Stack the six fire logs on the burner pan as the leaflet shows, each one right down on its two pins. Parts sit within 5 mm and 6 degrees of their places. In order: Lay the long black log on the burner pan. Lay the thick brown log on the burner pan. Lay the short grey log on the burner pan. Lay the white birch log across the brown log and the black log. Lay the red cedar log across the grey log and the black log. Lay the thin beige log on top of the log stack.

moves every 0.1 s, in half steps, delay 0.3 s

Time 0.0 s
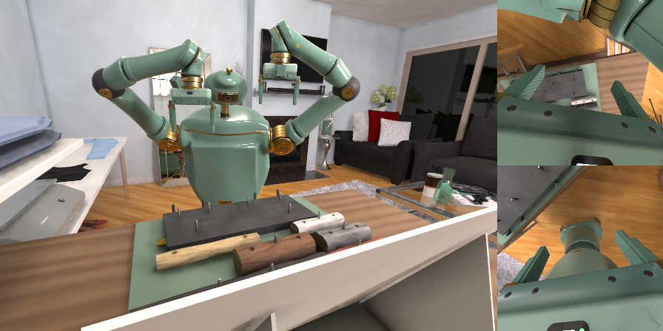C516 R459524430500600500400500502110e390488443 L528501460499600500600501498110e588486464

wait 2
Re498498499 Le502500494
R500502500
Re497490500 Le505496491
Re496486502 L499502502e507494491
Re496482502 Le509490492
Re496484502 Le508490493
Re496482502 Le510488497
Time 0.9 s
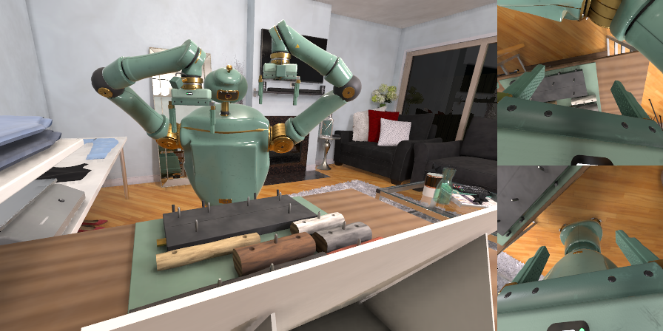C516 R459524430500600500400500502110e390486443 L527501460499600500600501498110e589485462

Re496480502 Le510486497
Re496478505 L500500503e510484500
Re496478505 Le510484503
Re498480503 L502500501e509484505
Re498480503 Le509482505
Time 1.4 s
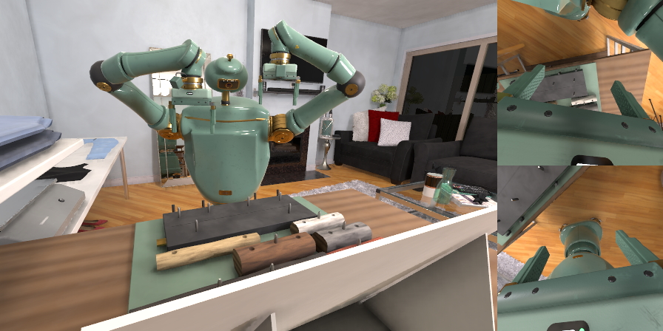C516 R459524430500600500400500502110e389481444 L527501460499600500600501498110e591481461

Re498478506 Le509480507
R500498503e498478506 L500498503e509480507
Re499478504 Le509480507
Re499480504 Le507482508
R499498502e499484504 L499498502e505486507
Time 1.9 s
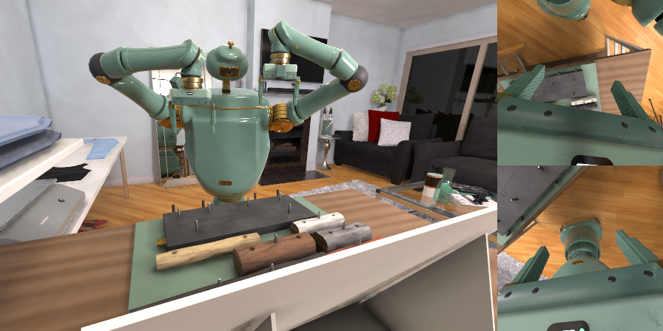C516 R459524430500600500400500502110e388475445 L528501460499600501600501498110e594477463

Re500490503 Le503490505
R500496500e500490503 Le503490505
L500496503
hold
hold
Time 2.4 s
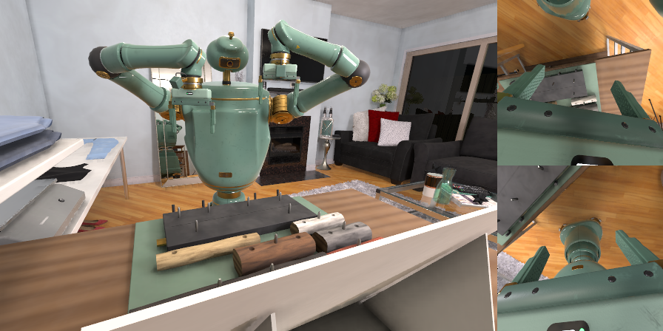C516 R459524430500600500400500502110e388472446 L527501460499600501600501498110e595473464

L500498500
hold
hold
hold
B502499503
B505497507
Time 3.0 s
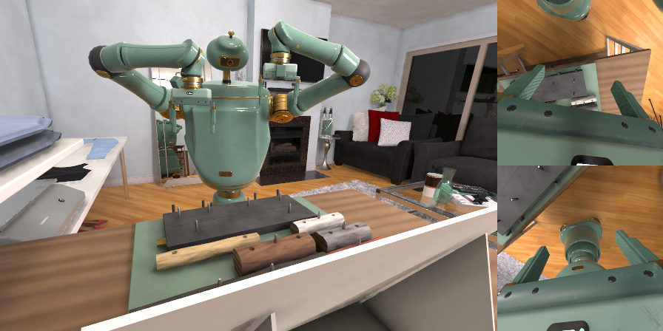C516 R459524430500600500400500502110e388471446 L528500460499600500600501498110e595473464

B509495511
B512493515
B515492519
B518491523
B520489526
B522488529
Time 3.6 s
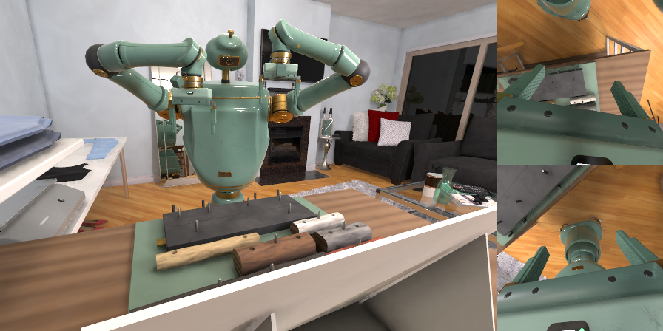C516 R461524425500600500400500497110e389471437 L528500458499600500600501503110e595473465

B524487531
B527487533
B528486535
B528485536
B528485536
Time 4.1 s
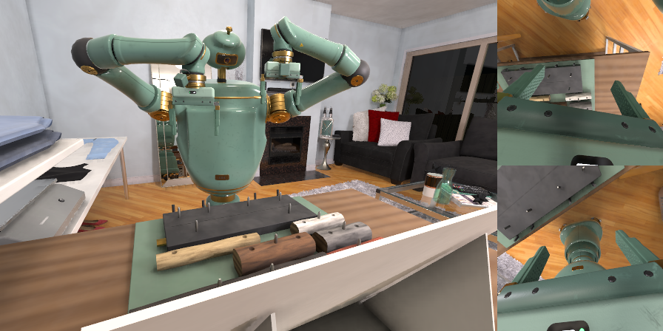C516 R466524412500600499401500487110e394471416 L529500451499600500599501513110e596473466

B529485536
B528486536
B527486535
B526487533
B524487531
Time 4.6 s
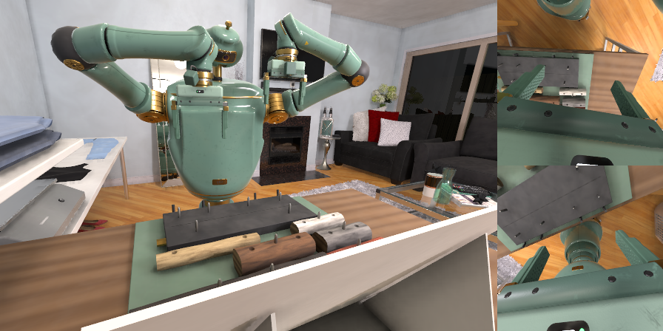C516 R474524398500600500403500475110e402471391 L531500444499600500597501525110e596473467

B522488528
B520489526
B518491522
B515492519
B511494515
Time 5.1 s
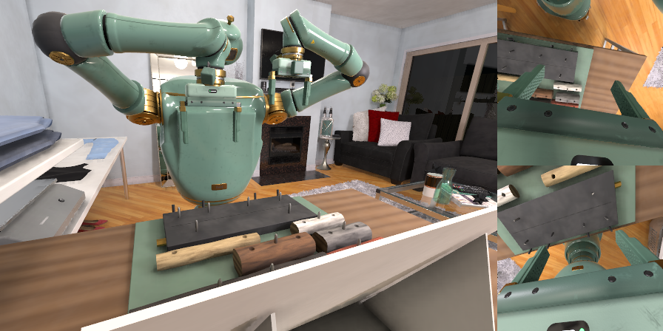C516 R482524385500600500406500465110e411471372 L534500438499600500594501535110e596473467

B508496511
B505497506
hold
hold
hold
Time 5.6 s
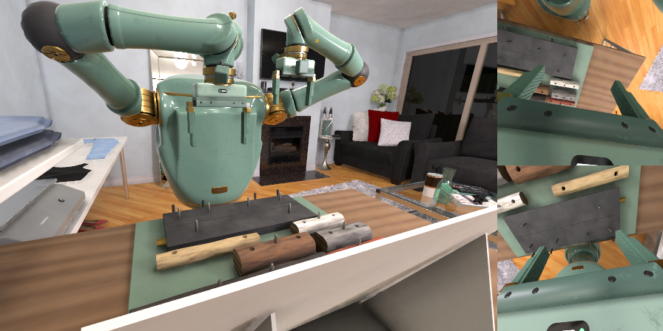C516 R487524379500600500409500459110e416471363 L536500435499600500591501541110e596473468

hold
hold
hold
hold
R505508481500510500460 L507500491500488500500
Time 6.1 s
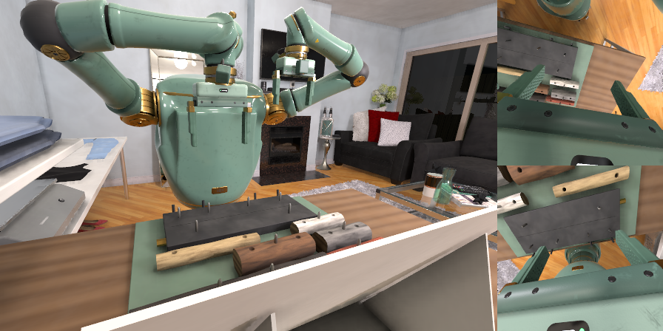C516 R487524379500600500409500459110e416471363 L536500435499600500591501541110e596473468

R514516457500522500460 L515500478500476497500
R521526435501538498461 L520500465500462497500
R524530422500552500500 L522498459498452499500
R523532419500558500500 L523500462500446500500
R524530425500560500500 L523500465500444500500
R523530429500560500500 L520500465498442499500
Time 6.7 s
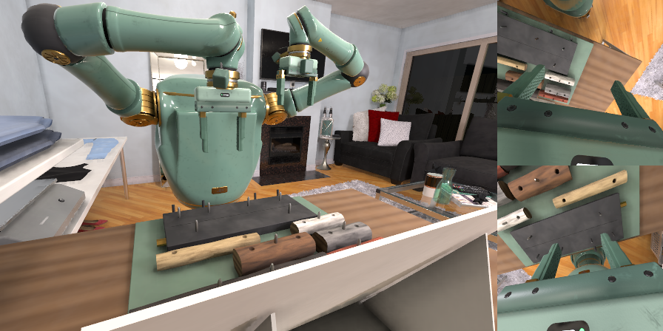C516 R490528369500600500402500478067e418475361 L540501430500600500581500558110e596473467

R522530431497560500500 L520500465498444499500
R521532432497560500500 L519500467498444499500
R519534434498560499500 L521500468497444500500
R520536437498558499500 L521500468497444500500
R521540435498560499500 L519500467500444500500
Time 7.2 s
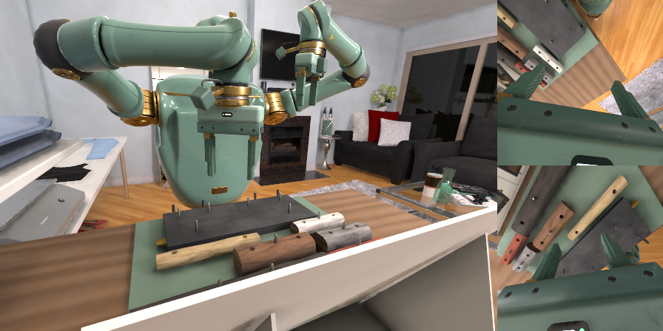C516 R496536350500600500405499531067e425482360 L545501420500600501542499591110e595474464

R521546435500560500500 L520498465500444500500
R520554437500560500500 L521498463498444499500
R518564445497556500500 L523500462498448499500
R514570457497548500500 L520500465498456499500
R508560473498532499500 L518500471500466500500
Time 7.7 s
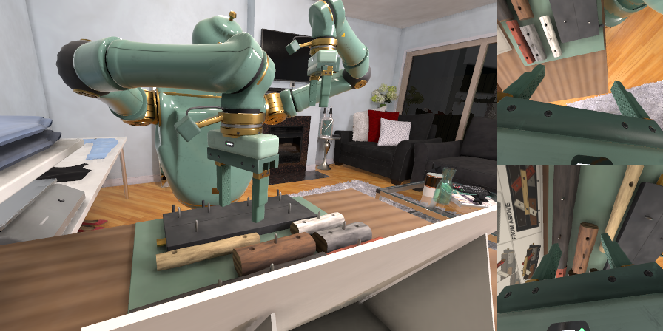C516 R501547333500600501434499575067e435491359 L551501411500600500492500600110e595474461

R504542488498516499500 L513500480500478500500
R501520498498506499500 L506500489498490499500
L501498498
hold
hold
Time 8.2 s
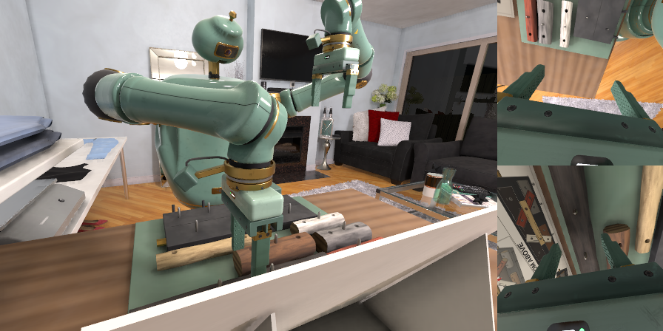C516 R504562325500600500460500592067e440500359 L555501403500600500461500592110e594474458

L499498502500500500500
hold
hold
R500498503 L499500502
hold
R499498502
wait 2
R499518502
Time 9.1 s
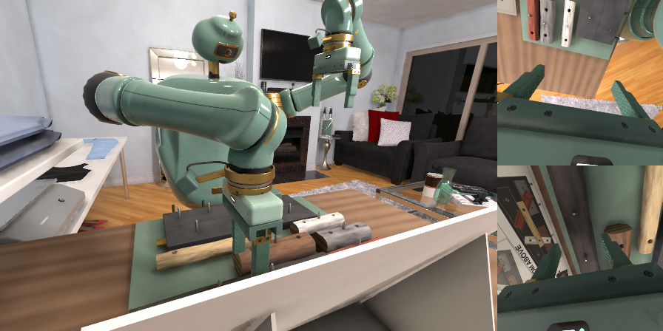C516 R504561325500600500460500592067e440500359 L555501403500600500461500592110e594474458

R499538504
R499556504
R499558502500502500500
R499546502
R499530502
R499514502
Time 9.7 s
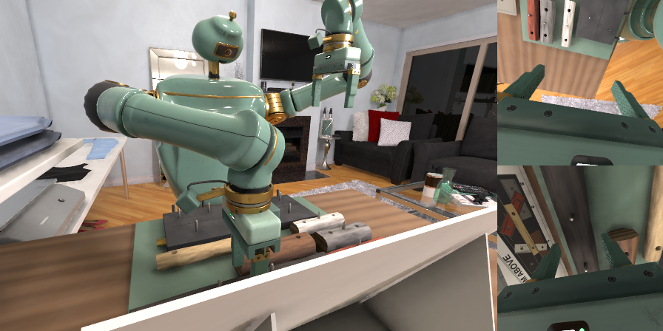C516 R504572325500600500460500592067e440505359 L555501403500600500461500592110e594474458

hold
hold
R502498501500500500479
hold
hold
R499498502
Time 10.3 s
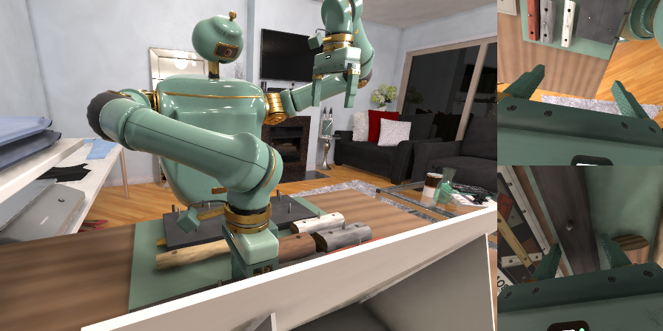C516 R504576325500600500460500592067e441508359 L555501403500600500461500592110e594474458

hold
hold
R499474502
R499446502
R499420502
R500412510
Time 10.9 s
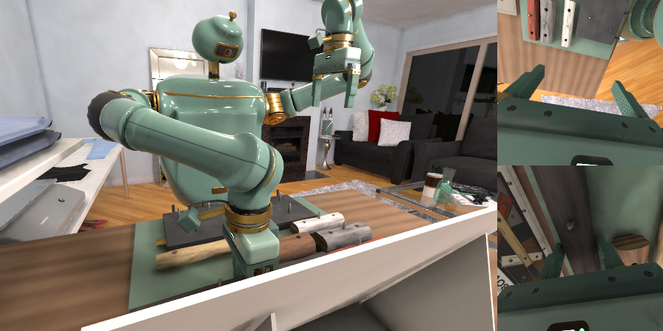C516 R504575326500600500460500592054e440507359 L555501403500600500461500592110e594474458

R500424536
R498446567
R498466596
R497476613e469488494
R499484620
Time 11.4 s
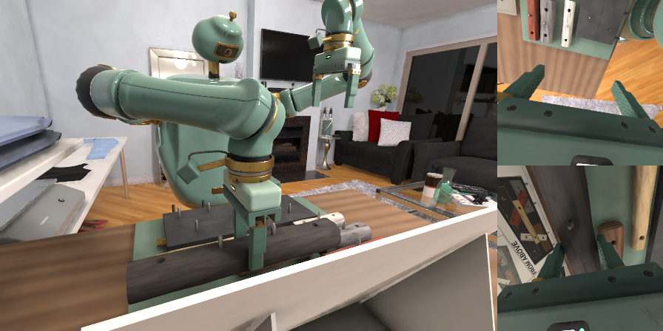C516 R504557332500600500461500592054e436495358 L555501403500600500461500592110e594474458

R498490621
R498496621
R498502621
R497512613502498501500
R499518601
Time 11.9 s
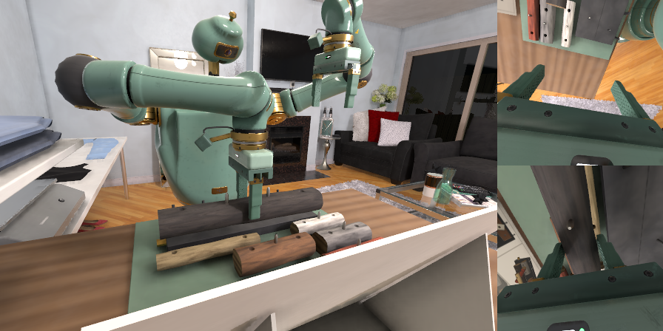C516 R504553362500600500461501592054e431493358 L555501403500600500461500592110e594474458

R499526568
R500528538500500500500
R499518514
hold
hold
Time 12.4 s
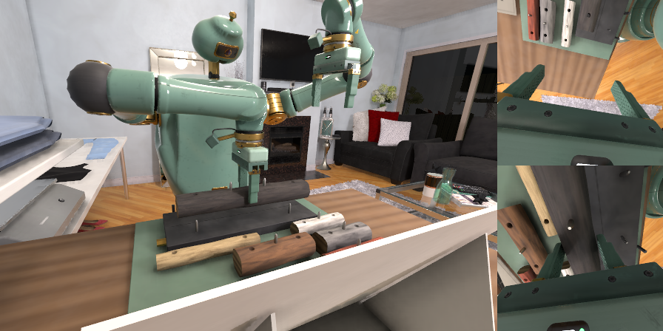C516 R503559383500600500460500592054e435497358 L555501403500600500461500592110e594474458

R500504503
R500510503
R499516502
R499520502
R499524502
R499526502
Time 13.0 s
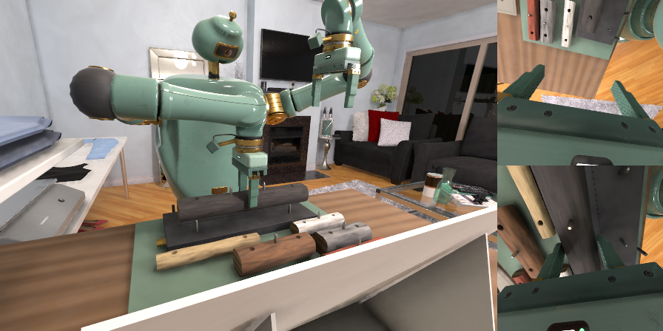C516 R503562383500600500460500592054e436499358 L555501403500600500461500592110e594474458

R500524500
R500522500
R499514502
R499508502
R499502502
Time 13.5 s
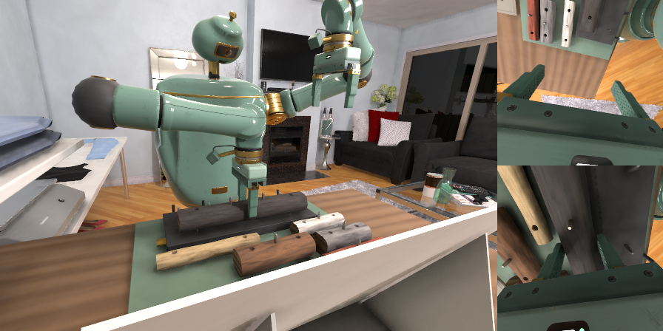C516 R503568383500600500460500592054e436503358 L555501403500600500461500592110e594474458

hold
hold
R499504502500500500514
R499504502500500500511
hold
hold
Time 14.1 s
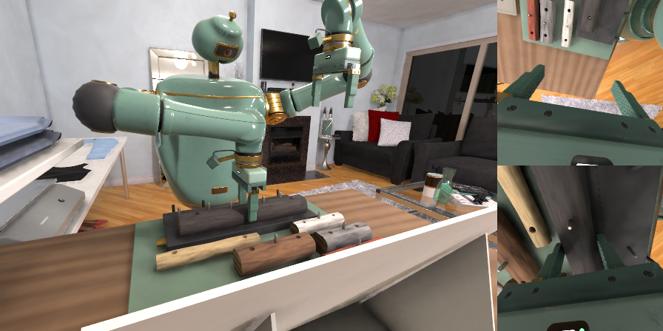C516 R503570383500600500460500592056e436504358 L555501403500600500461500592110e594475458

R500486500
R500462500
R500444497
R503434492
R515442471
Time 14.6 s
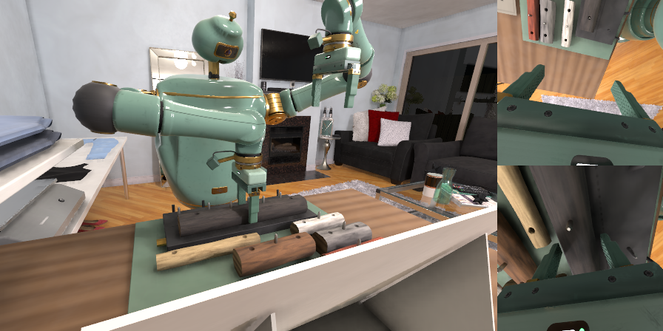C516 R504569383500600500460500592065e436502358 L555501403500600500461500592110e594474458

R531456438500498500500
R542474416
R547490405500498500500e531500509
R547504405500496500500
R543520414
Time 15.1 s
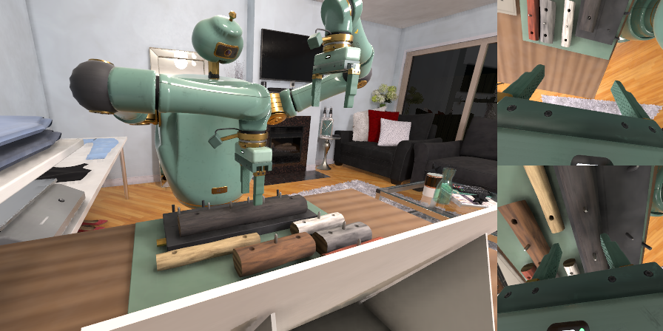C516 R508555374500600500460500591065e437494359 L555501403500600500461500592110e594474458

R532530434
R519536464
R506528487
R501514496
R500504500
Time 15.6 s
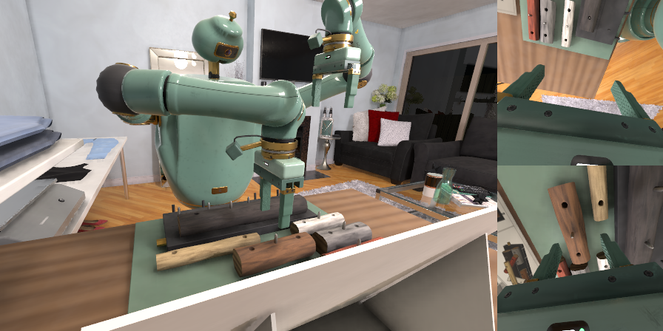C516 R518559354499600501458499591065e447498362 L556501403500600500461500592110e594474458

hold
hold
hold
R497518500
R497540500
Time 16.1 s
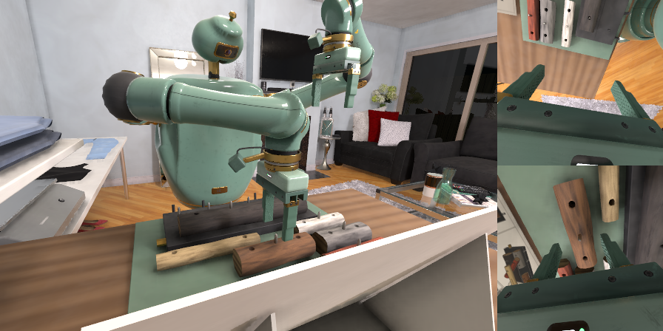C516 R519562353500600500458500591065e447499362 L555501403500600500461500592110e594474458

R497556500
R499556502
R499546502
R499530502
R499514502
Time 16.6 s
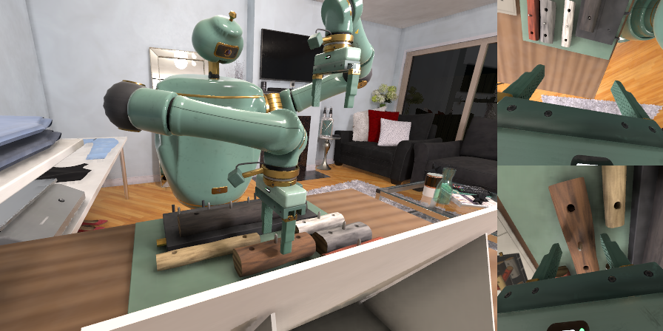C516 R518572353500600501458499591065e447505362 L555501403500600500461500592110e594474458

hold
hold
R500500500498500499479
hold
R499498502500500500500
hold
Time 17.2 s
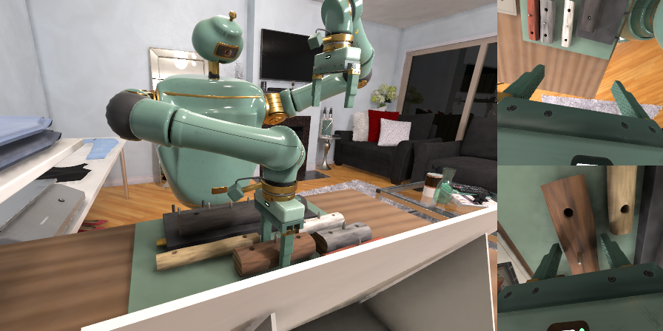C516 R518576353500600500458500591065e447507362 L555501403500600500461500592110e594474458

hold
hold
hold
hold
hold
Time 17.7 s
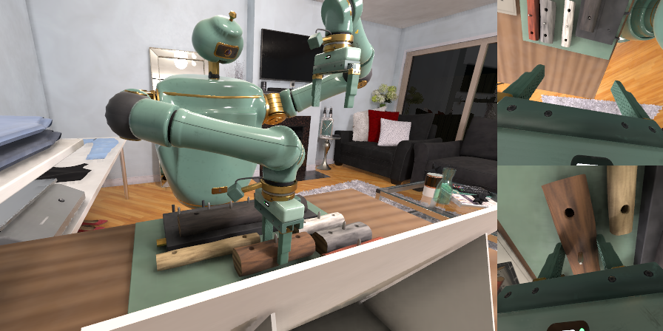C516 R518576353500600500458500591052e447507362 L555501403500600500461500592110e594474458

hold
R500476500500500500490
R500452500
R502426501
R499420507
R499424527
R496436553
R496448579
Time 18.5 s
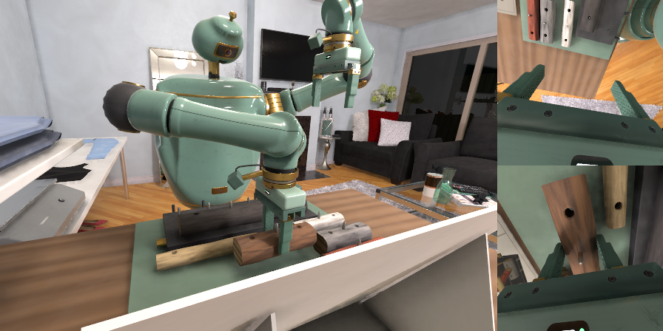C516 R518565353500600500458500591052e446500362 L555501403500600500461500592110e594474458

R495456596
R497464607500502500500e506486505
R496472612
R496478612
R496480612502500501500
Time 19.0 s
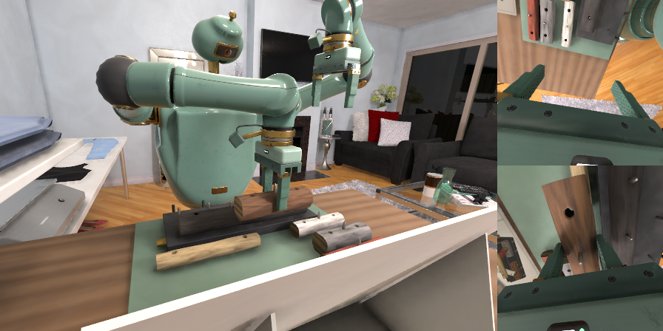C516 R518551370501600500458501591052e445492362 L555501403500600500461500592110e594474458

R496484614
R496490612
R497500597
R496514576
R497540546502502501500
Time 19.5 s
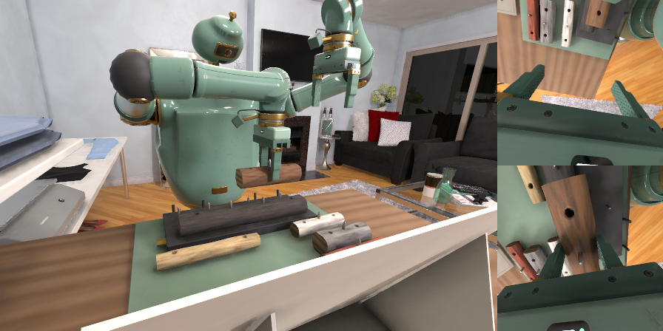C516 R517546399500600500459501591052e453490366 L555501403500600500461500592110e594474458

R499562517
R500562503500500500500e505544497
R500544500e502536497
R499522502
hold
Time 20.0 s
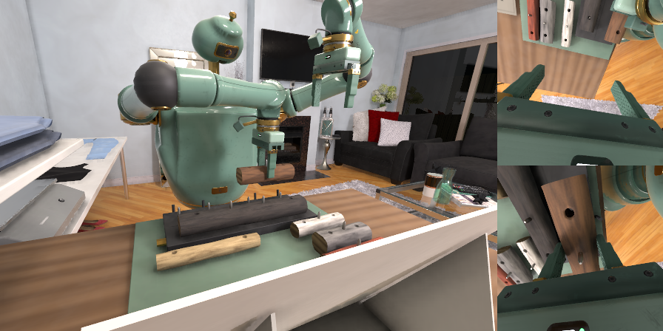C516 R516556412499600500460500592052e459497368 L555501403500600500461500592110e594474458

hold
hold
R500502500
R501508498
R500516500
R500522500
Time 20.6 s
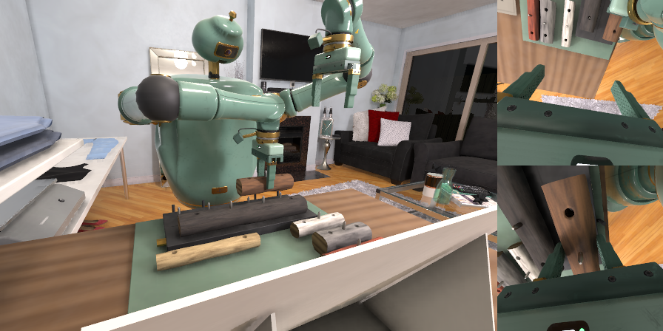C516 R516560412500600500459500591052e459499368 L555501403500600500461500592110e594474458

R499524502
R499524502
R499524502
R500524500
R500516500
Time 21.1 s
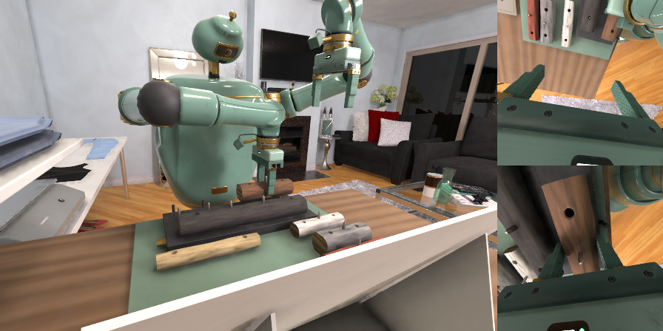C516 R517565412500600500459500591052e459503368 L555501403500600500461500592110e594474458

R499510502
hold
hold
hold
R500502500499500502515
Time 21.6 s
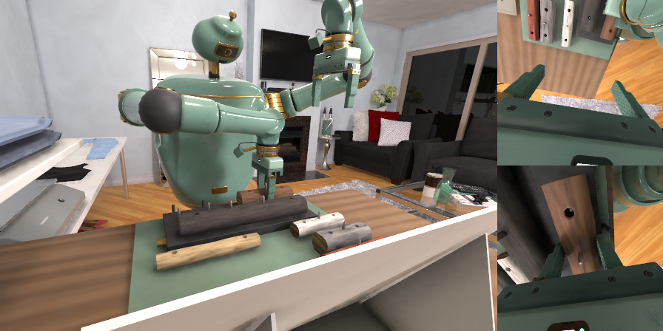C516 R517570412501600500460500591052e459505368 L555501403500600500461500592110e594474458

hold
hold
R499498502500500500500
R499494502 L498500499500500500460
R499474502 L501512486500500500460
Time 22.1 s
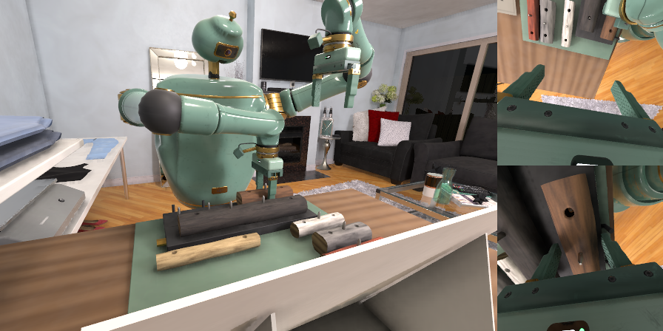C516 R517570412500600500460500591067e459506368 L555501403500600500461500592110e594474458

R498450499 L501530470500500500460
R494420495 L503550451500500500488
R484402488 L504564437
R466402475 L505572430
R447412461 L505576430
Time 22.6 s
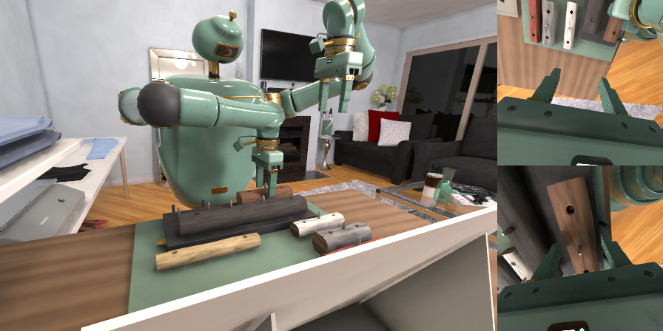C516 R516561412500600500460500592067e458499368 L556507397500600500461500592059e593477454

R431426448 L505580433
R421438442 L504584437
R416446438e397474472 L503586441e488554460
R413454436 L504590447e489560463
R413460436 L502594456
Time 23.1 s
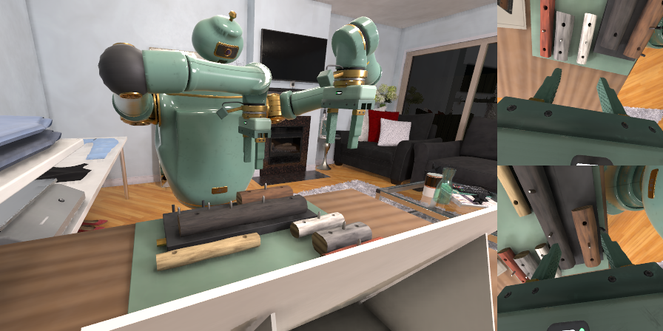C516 R503540401501600500460500591067e441486362 L557527380500600501461499592059e591488442

R411464435 L503594464
R411466435 L501590476
R410468433 L501582486
R408472432 L501562493
R408472432 L500540497
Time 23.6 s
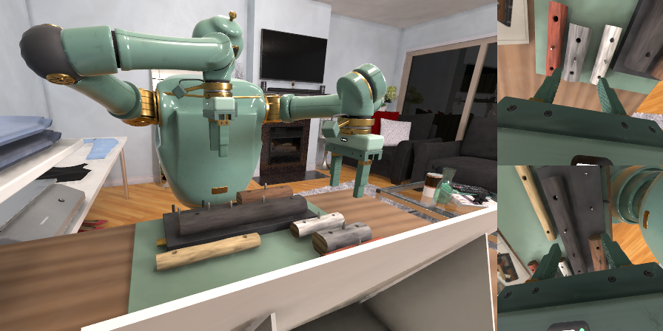C516 R478528382501600500460500591067e412481359 L558553368500600501461499592059e588502434

R408474432 L499520502
R410474433
R410476433
R411476432
R414476434
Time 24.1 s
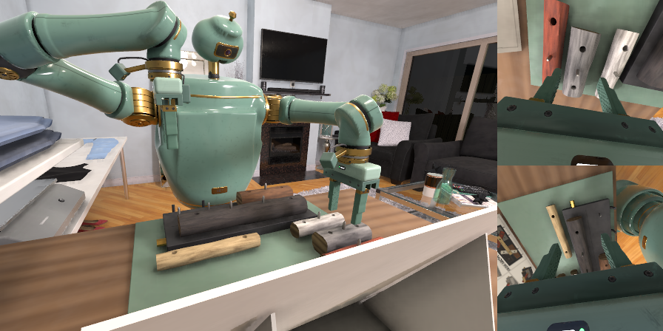C516 R457522367501600500460500591067e385480366 L558561368500600500461500592059e588508434

R422478441
R441482456499498502500
R460488470
R480494484499500502500
hold
